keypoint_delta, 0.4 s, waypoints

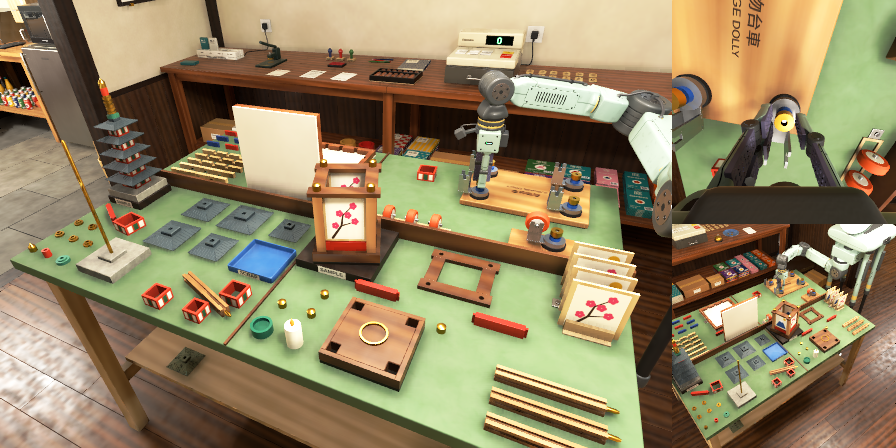R 371 568 1031, 0 100 0, -27 0 -96, 29. Base. Camera 642, -3 56 83, 100 5 0

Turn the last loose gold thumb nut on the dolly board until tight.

R500500500505500488495500511 B500500500
